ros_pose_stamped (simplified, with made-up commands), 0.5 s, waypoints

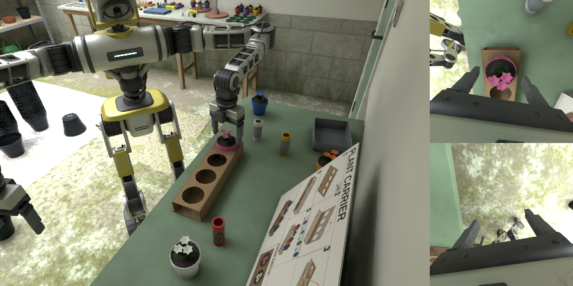R 548 -351 138, 0 1 -100, -49 -87 -1, 96. L 377 256 96, 0 0 -100, 86 50 0, 89. Base. Camera 1078 -55 664, -74 28 -62, 38 93 -3
right_pose: {position: {x: 0.5480, y: -0.3510, z: 0.1377}, orientation: {x: -0.967, y: 0.255, z: 0.000, w: 0.004}}
right_gripper: {position: 0.0960}
left_pose: {position: {x: 0.3773, y: 0.2556, z: 0.0961}, orientation: {x: -0.498, y: -0.867, z: 0.001, w: 0.001}}
left_gripper: {position: 0.0890}
base: {forward: 0.0000, left: 0.0000, turn_left: 0.000}

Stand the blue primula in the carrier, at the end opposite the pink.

right_pose: {position: {x: 0.5485, y: -0.3522, z: 0.1377}, orientation: {x: -0.966, y: 0.258, z: -0.001, w: 0.001}}
left_pose: {position: {x: 0.3408, y: 0.3225, z: 0.1430}, orientation: {x: -0.611, y: -0.784, z: -0.072, w: 0.085}}
left_gripper: {position: 0.0960}
